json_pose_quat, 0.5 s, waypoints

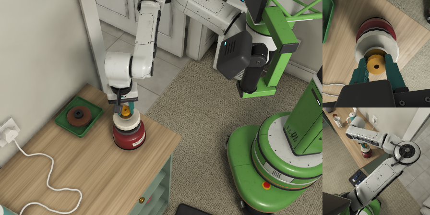R 789 72 182, 0 0 -100, -100 0 0, 32. Base. Camera 748 694 1080, -8 -56 -82, -99 14 0
{"arm": {"position": [0.789, 0.072, 0.182], "rotation": [0.000, -0.706, 0.708, -0.002], "gripper": 0.032}, "base": [0.000, 0.000, 0.000]}

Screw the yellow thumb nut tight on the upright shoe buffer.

{"arm": {"position": [0.789, 0.073, 0.182], "rotation": [0.000, -0.729, 0.684, -0.001], "gripper": 0.047}}
